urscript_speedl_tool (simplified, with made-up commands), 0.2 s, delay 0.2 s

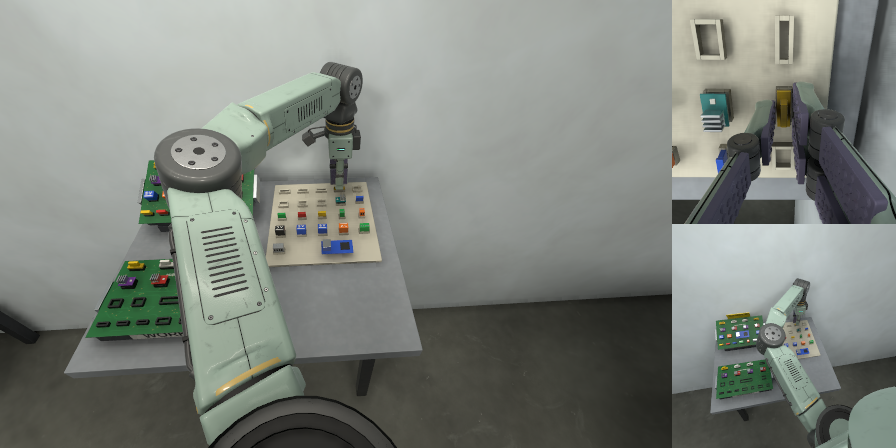R 8 487 623, 0 100 0, -6 0 100, 12. Base. Camera 528, 0 72 69, 100 0 0

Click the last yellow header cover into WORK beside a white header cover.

speedl(in_tool([0.002, -0.001, 0.000, 0.00, 0.00, 0.00]), a=5)
rq_move(255)
set_base([0.000, 0.000, 0.00])
